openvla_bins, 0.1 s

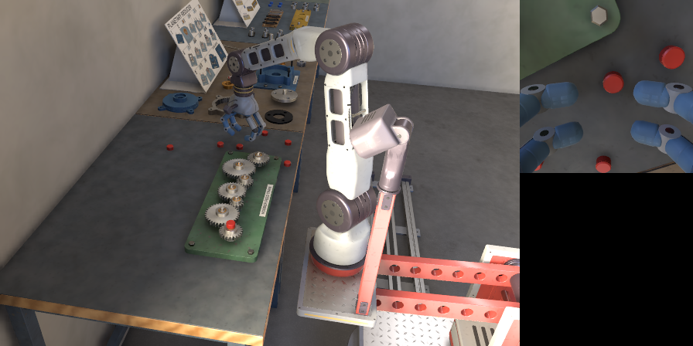R -55 -120 1587, -3 84 55, -83 -33 45, 41, tips 19 -28 130, 18 28 130, -18 28 130, -18 -28 130. Base. Camera 826, 3 -83 -55

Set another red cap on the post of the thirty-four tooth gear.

128 131 132 128 128 128 82 128 128 128 128 128 128 128 128 128 128 128 128 128 128 128
